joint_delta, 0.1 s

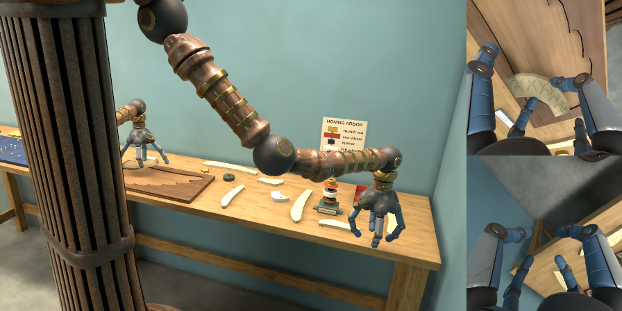R joints 77 42 -71 65 40 -84 -47, 574 -680 952, 0 0 -100, 87 50 0, 75, tips 0 -47 179, 47 0 179, 0 47 179, -48 0 179. L joints -13 -19 35 115 12 -99 28, 363 427 940, -1 -1 -100, -68 -73 1, 44, tips 0 32 179, 119 0 175, 0 -32 179, -125 0 173. Torso joints 657. Base. Camera -481 -1065 1664, 65 65 -38, 71 -70 0

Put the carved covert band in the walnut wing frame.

R500500500499500501500499t500500501i500500500m500500499r500500500 L508510544474498510464485t500494498i500500500m500509497r500500500
